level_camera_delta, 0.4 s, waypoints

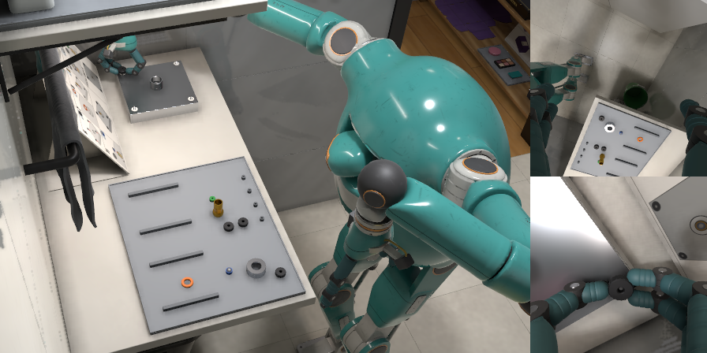R -302 1314 1568, 0 100 1, -97 0 23, 16, tips 0 -17 129, 12 16 131, -12 16 131. L 222 1030 728, 1 100 0, -76 1 -65, 126, tips 0 75 145, 12 -74 147, -12 -74 147. Base. Camera 1350, 5 74 68, 100 -6 0

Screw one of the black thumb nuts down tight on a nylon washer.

R500500500500576501484t500512493i500489494m500488494 L500500500500501499500 B500500500
